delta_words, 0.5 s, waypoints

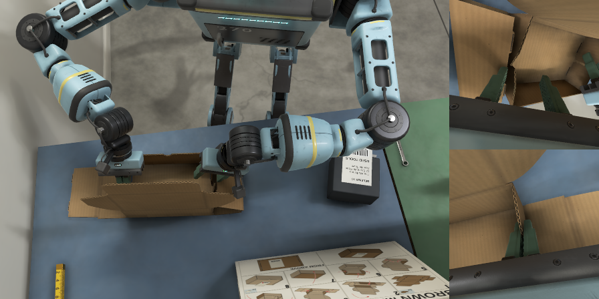R -292 1056 320, 1 78 -62, -100 0 -1, 2. L -68 1010 355, -44 90 -2, -90 -44 -1, 54. Base. Camera 1098, -2 92 39, 100 3 0

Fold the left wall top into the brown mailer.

R left 1 down 20 near 2 tipaway 2 close 2 L left 13 down 32 near 4 tipaway 1 tipright 17 close 6 B499500500
